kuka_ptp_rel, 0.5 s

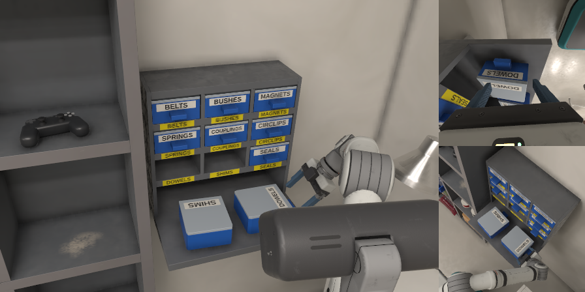R joints 34 28 89 37 74 -140, 582 -195 93, 22 54 -81, -97 4 -24, 90. Torso joints 368. Base. Camera -283 381 868, 81 -29 -51, -32 -95 3

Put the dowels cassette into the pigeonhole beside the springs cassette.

PTP_REL {A1 -1.55, A2 14.54, A3 -23.74, A4 -3.39, A5 20.71, A6 8.78}
GRIP(62.5)
